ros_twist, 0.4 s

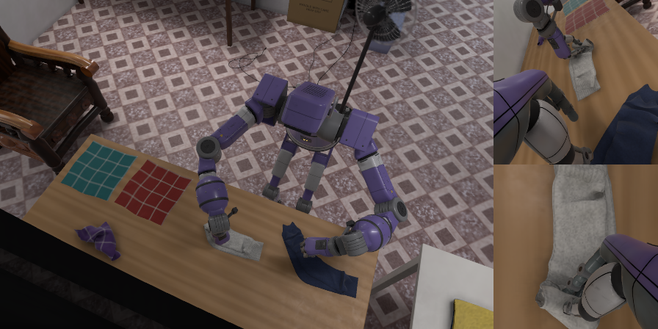R 546 -195 836, -39 -60 -70, 39 59 -71, 2, tips 15 34 125, 25 50 126, 6 52 126, -10 43 56. L 512 194 962, 1 0 -100, -26 97 0, 24, tips 15 -19 124, 15 -74 125, 7 -43 74, -10 -40 66. Base. Camera 948 116 2184, -47 -21 -86, -43 90 1

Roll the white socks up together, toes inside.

right_twist: {linear: {x: 0.015, y: 0.031, z: 0.000}, angular: {x: -0.06, y: 0.04, z: 0.20}}
right_gripper: {position: 0.000}
right_thumb: {thumb_x: 0.000, thumb_y: 0.000, thumb_z: 0.000}
right_index: {index_x: 0.000, index_y: 0.000, index_z: 0.000}
right_middle: {middle_x: 0.000, middle_y: 0.000, middle_z: 0.000}
right_ring: {ring_x: 0.000, ring_y: 0.000, ring_z: 0.000}
left_twist: {linear: {x: 0.000, y: 0.000, z: 0.000}, angular: {x: 0.00, y: 0.00, z: 0.00}}
left_gripper: {position: 0.024}
left_thumb: {thumb_x: 0.000, thumb_y: 0.000, thumb_z: 0.000}
left_index: {index_x: 0.000, index_y: 0.000, index_z: 0.000}
left_middle: {middle_x: 0.000, middle_y: 0.000, middle_z: 0.000}
left_ring: {ring_x: 0.000, ring_y: 0.000, ring_z: 0.000}
cmd_vel: {linear: {x: 0.000, y: 0.000}, angular: {z: 0.000}}
